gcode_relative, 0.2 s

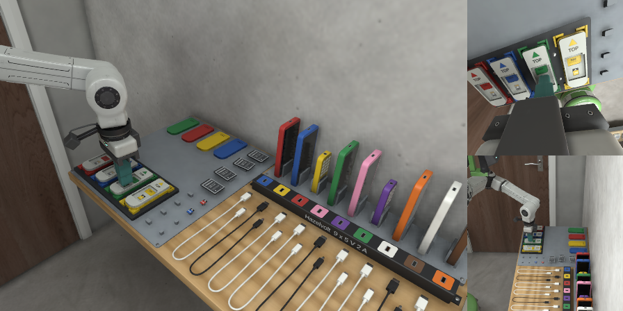R 657 187 35, 0 0 -100, -12 -99 0, 0. Base. Camera 364 -412 544, 61 54 -58, 67 -74 2

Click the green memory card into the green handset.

G91 G1 X-0.8 Y-0.1 Z-5.6 A0.0 B0.0 C0.4 S0.0
